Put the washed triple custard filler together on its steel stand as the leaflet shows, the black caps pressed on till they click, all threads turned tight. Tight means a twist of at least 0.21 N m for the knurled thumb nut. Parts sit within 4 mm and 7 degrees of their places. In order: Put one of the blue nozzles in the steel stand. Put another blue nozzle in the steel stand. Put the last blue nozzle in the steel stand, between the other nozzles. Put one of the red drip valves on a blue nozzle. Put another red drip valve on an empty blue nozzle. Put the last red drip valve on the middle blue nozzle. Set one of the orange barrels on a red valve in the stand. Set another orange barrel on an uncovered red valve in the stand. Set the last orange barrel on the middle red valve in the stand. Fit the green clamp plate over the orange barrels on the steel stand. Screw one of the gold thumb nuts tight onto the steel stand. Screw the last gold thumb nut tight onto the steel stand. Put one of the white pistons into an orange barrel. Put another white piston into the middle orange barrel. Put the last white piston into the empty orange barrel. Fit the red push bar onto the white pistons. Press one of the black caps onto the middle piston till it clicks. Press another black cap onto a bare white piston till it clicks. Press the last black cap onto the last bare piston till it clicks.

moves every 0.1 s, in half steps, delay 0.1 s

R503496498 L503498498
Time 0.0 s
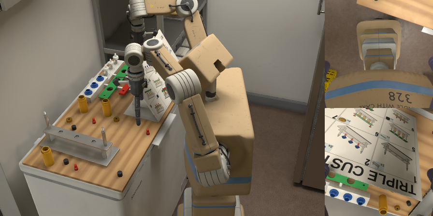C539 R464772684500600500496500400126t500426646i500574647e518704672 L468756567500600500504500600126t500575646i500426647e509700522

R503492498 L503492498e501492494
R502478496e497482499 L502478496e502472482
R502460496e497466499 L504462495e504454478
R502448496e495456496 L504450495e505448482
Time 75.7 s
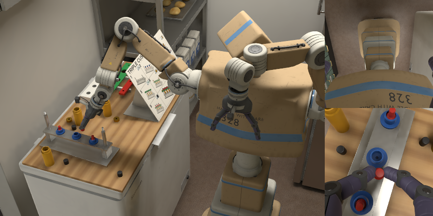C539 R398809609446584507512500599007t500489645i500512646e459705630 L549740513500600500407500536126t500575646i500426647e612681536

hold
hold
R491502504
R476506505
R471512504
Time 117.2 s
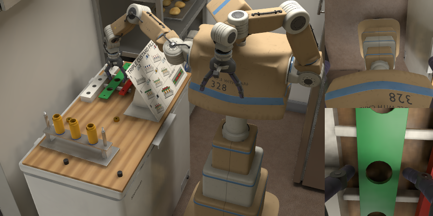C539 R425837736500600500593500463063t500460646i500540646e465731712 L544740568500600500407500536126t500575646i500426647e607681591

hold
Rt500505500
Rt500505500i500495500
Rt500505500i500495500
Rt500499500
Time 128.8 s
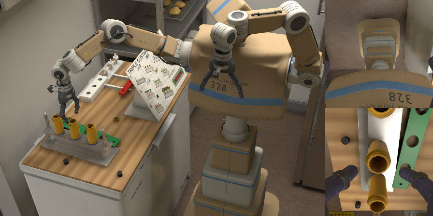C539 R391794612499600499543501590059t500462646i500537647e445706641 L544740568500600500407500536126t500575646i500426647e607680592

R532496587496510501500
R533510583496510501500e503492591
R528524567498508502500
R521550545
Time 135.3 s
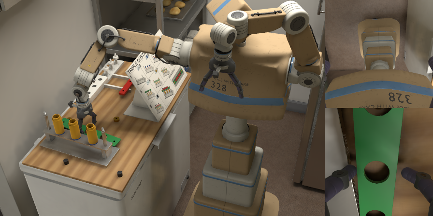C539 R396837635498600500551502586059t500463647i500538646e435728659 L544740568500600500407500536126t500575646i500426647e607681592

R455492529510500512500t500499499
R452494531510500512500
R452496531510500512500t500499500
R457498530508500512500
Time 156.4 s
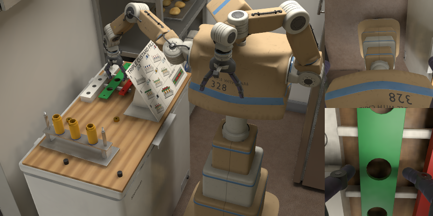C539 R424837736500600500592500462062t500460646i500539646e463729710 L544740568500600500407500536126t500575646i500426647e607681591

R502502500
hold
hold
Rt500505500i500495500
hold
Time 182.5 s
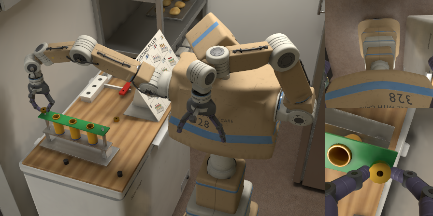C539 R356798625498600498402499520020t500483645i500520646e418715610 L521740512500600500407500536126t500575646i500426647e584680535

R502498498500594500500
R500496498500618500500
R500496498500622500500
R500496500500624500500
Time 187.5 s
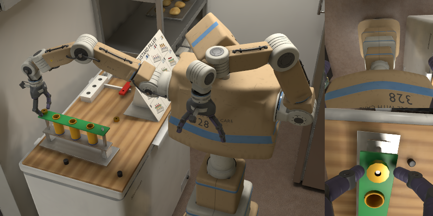C539 R357799626500600501515499599038t500473646i500527646e419714611 L521740512500600500407500536126t500575646i500426647e584680535

R502496500500380500500
R504496501500380502500
R504496501498378502500
R504496501498378500500
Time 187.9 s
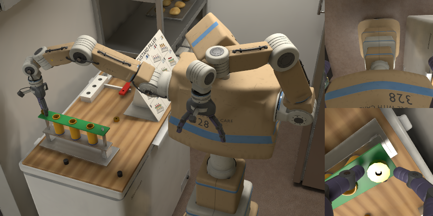C539 R356799626500600500434499575038t500473646i500527646e417715610 L521740511500600500407500536126t500575646i500426647e584680535

R504498501500386500500
R504498501500426500500
hold
hold
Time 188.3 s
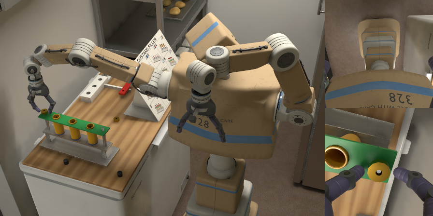C539 R356799626500600500402500518038t500473646i500527646e416718610 L521740512500600500407500536126t500575646i500426647e584680535

hold
Rt500504500i500496500
hold
Rt500504500i500496500
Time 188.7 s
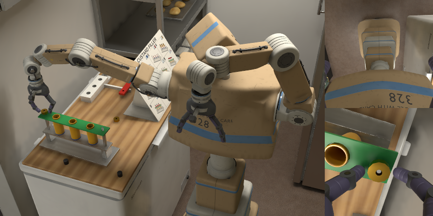C539 R356799626500600500402500519033t500476646i500525646e416718610 L521740512500600500407500536126t500575646i500426647e584680535

R504496499500508500500t500504500i500496500
R504496501500550500500t500504500i500496500
R504496501500594500500t500504500i500496500
R504496501500616500500t500501500i500499500
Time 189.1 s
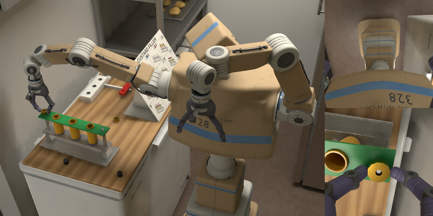C539 R356799626500600500413500550027t500478646i500522647e417717610 L521740512500600500407500536126t500575646i500426647e584680535

R502496500500622500500t500506498i500492498
R502498500500624500500t500512496i500484494
R504498501500622500500t500515494i500479491
R504496501502622500500t500515494
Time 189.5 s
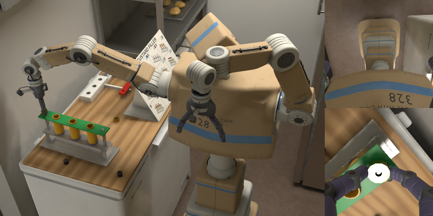C539 R356799625501600499484501599023t500480646i500519646e418715611 L521740511500600500407500536126t500575646i500426647e584680535

R504496501502620500500t500516494i500479492
R504496501502622500500
R503496503500624500500
R503496503500620500500
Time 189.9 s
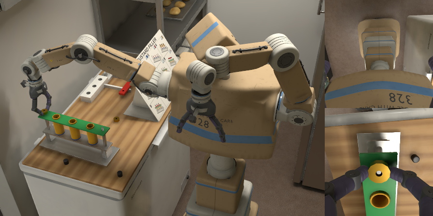C539 R356799625500600499566500575022t500480646i500519646e418715613 L521740511500600500407500536126t500575646i500426647e584680535

R503496503500620500500
R503496503502622500500e489524502
R503496503502624500500
R506496501500622498500
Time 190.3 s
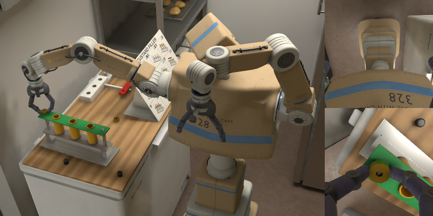C539 R356799625500600500600500497022t500481645i500520646e417718614 L521740511500600500407500536126t500575646i500426647e584680535

R505496503500622498500
R505496503500622500500
R506496501500620500500
R506496501500622500500
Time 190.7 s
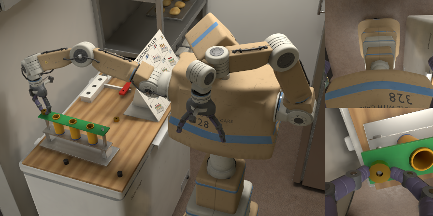C539 R356799626500600499562500421022t500481645i500520646e415722614 L521740511500600500407500536126t500575646i500426647e584680535

R506496501500624498500
R506496501500624498500
R506496501500624500500
R506496501500622500500
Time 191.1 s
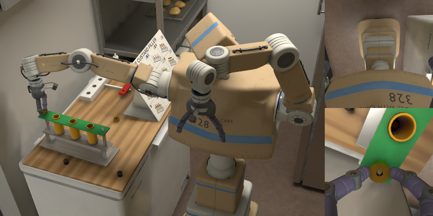C539 R356799626500600500478500403022t500481645i500520646e413727611 L521740511500600500407500536126t500575646i500426647e584680535

R506496501500614500500
R504496501500572500500
hold
hold
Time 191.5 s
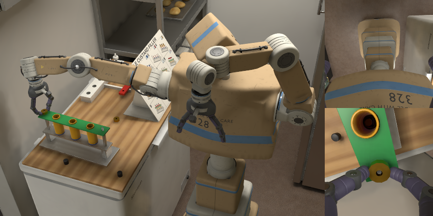C539 R356799626500600500430500429022t500481646i500520646e412730609 L521740511500600500407500536126t500575646i500426647e584680535

hold
Rt500507497i500488496
Rt500499500i500499500
Rt500498500i500502500
R506496501500490500500t500497500i500504500
R506498501500450500500t500494500i500506500
R506498501500406502500i500506500
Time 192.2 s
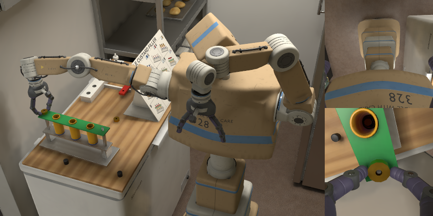C539 R356799626500600500434500425028t500477646i500522646e412730609 L521740512500600500407500536126t500575646i500426647e584680535

R506496501500382502500i500504500
R506494501500376500500
R506496499502376500500
R506496499500380502500
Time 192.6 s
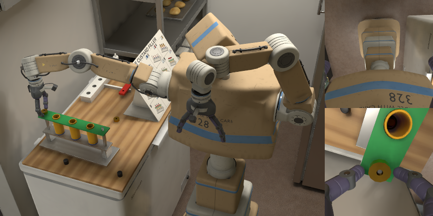C539 R356799626501600500512499401038t500473646i500527646e414725612 L521740512500600500407500536126t500575646i500426647e584680535

R506496501500380502500
R505496503500376502500
R504498501500378500500
R504496501500380500500
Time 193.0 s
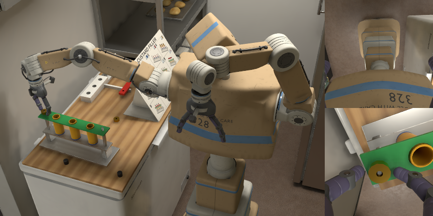C539 R356799626500600499584499446038t500473646i500527646e416720614 L521740512500600500407500536126t500575646i500426647e584680535

R504496501500380502500
R504496501500378502500
R506496501500378502500
R504496501500380502500
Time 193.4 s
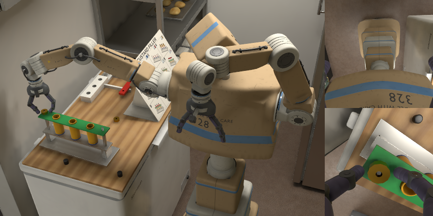C539 R356799626501600500595499532038t500473646i500527646e418716613 L521740512500600500407500536126t500575646i500426647e584680535

R504496501500380502500
R504496501500378502500
R504496501498376500500
R502496500498380500500
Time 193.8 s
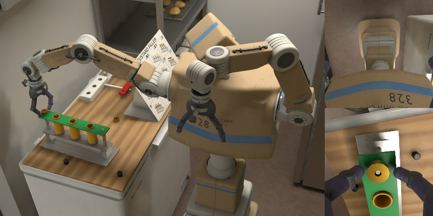C539 R356799626500600500536500593038t500473646i500527646e418714612 L521740511500600500407500536126t500575646i500426647e584680535

R503496503500378502500
R504496501500378502500
R504496501498378500500
R504498501498376500500
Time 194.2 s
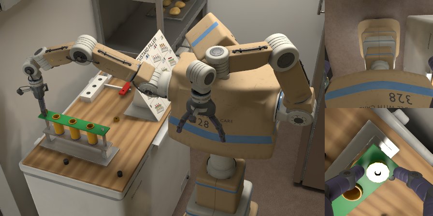C539 R356799626500600501452499588038t500473646i500527646e418715610 L521740512500600500407500536126t500575646i500426647e584680535

R504498501498378500500e493516505
R504498501500388500500
R504496499500428500500
R504496501500470500500
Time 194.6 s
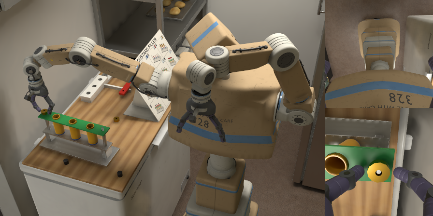C539 R356799626500600501403500524038t500473646i500527646e417717610 L521740512500600500407500536126t500575646i500426647e584680535

hold
hold
Rt500505500i500495500
hold
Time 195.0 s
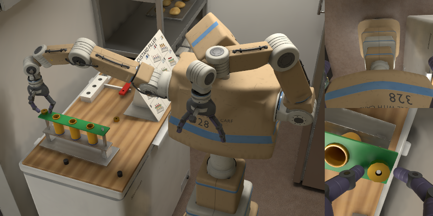C539 R356799626500600500402500518038t500473646i500527646e416718610 L521740512500600500407500536126t500575646i500426647e584680535

Rt500505500
R506496501498510502500t500505500i500495500
R504496501500550502500t500502500i500495500
R504496501500592500500i500499500
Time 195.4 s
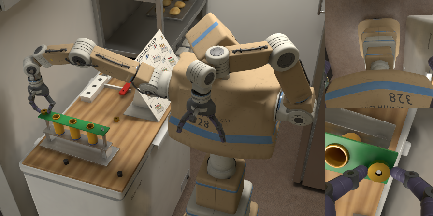C539 R356799626500600499403500525027t500478646i500522647e417717610 L521740511500600500407500536126t500575646i500426647e584680535

R502496500500616500500t500506498i500492497
R504498501500620500500t500512495i500485494
R504498501500622500500t500515494i500479491
R504496501500624500500i500480492
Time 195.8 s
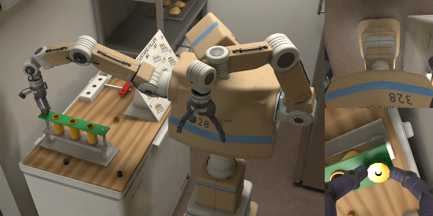C539 R356799626500600499451501587023t500480645i500519646e418715611 L521740511500600500407500536126t500575646i500426647e584680535

R504496501500624500500t500515495i500480492
R504496501500624500500
R503496503500624500500
R503496503500620500500
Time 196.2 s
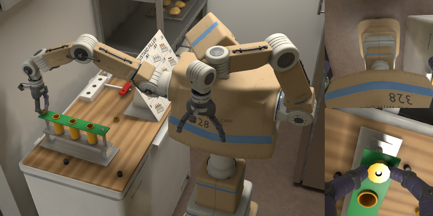C539 R356799625500600499538501592022t500480646i500519645e419714613 L521740512500600500407500536126t500575646i500426647e584680535

R503496503500620498500
R503496503500622498500
R503496503502622498500
R503496503502624500500
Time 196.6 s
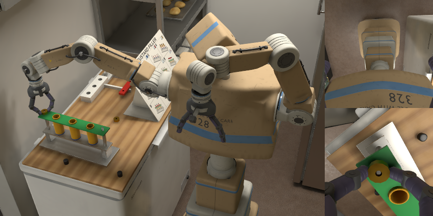C539 R356799625500600499595500530022t500480646i500519646e418717614 L521740511500600500407500536126t500575646i500426647e584680535

R503496503500624500500
R505496503500622500500
R505496503500622498500
R505496503500622498500e483538486
